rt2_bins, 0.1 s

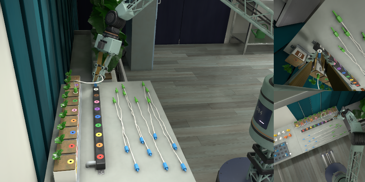R 988 -291 911, 32 28 -90, -65 76 0, 15. Base. Camera 1007 1042 1583, -16 -86 -49, -99 16 4

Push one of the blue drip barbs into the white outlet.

0 128 128 125 128 128 128 255 128 128 128
